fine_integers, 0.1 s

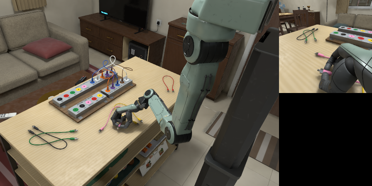R 453 -51 15, -11 55 -83, 97 23 3, 0, tips 23 42 128, 25 67 130, 8 53 80, -13 49 72. Base. Camera -118 680 931, 43 -69 -58, -81 -58 9
45261,-5074,1534,-16383,-20792,-5256,0,2290,4189,12834,2472,6686,12978,838,5288,7973,-1323,4870,7213,0,0,0

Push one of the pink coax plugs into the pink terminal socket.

45260,-5073,2430,-16360,-20766,-5272,0,2309,4599,12624,2577,6274,12859,838,5288,7673,-1323,4970,6913,-13,0,-1
